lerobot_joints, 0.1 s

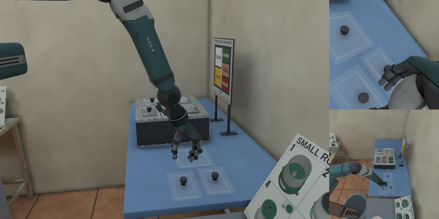R joints 64 78 81 0 0, 317 -489 903, -12 25 -96, 42 -86 -28, 44, tips 15 17 124, 24 77 125, 6 76 125. Torso joints 935. Base. Camera -468 -545 1326, 94 14 -30, 14 -99 -4
{"j1.pos": 63.8, "j2.pos": 77.9, "j3.pos": 81.3, "j4.pos": 0.0, "j5.pos": 0.1, "grip.pos": 46, "thumb_x.pos": 15.4, "thumb_y.pos": 17.0, "thumb_z.pos": 124.2, "index_x.pos": 23.6, "index_y.pos": 76.5, "index_z.pos": 125.2, "middle_x.pos": 6.4, "middle_y.pos": 76.4, "middle_z.pos": 125.5, "t1.pos": 935.2, "forward.pos": 0.0, "left.pos": 0.0, "turn_left.pos": 0.0}

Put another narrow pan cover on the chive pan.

{"j1.pos": 63.9, "j2.pos": 83.9, "j3.pos": 76.1, "j4.pos": -1.1, "j5.pos": 0.0, "grip.pos": 47, "thumb_x.pos": 15.5, "thumb_y.pos": 16.8, "thumb_z.pos": 124.3, "index_x.pos": 23.6, "index_y.pos": 76.9, "index_z.pos": 125.3, "middle_x.pos": 6.5, "middle_y.pos": 76.6, "middle_z.pos": 125.5, "t1.pos": 935.2, "forward.pos": -0.2, "left.pos": 0.0, "turn_left.pos": 0.0}
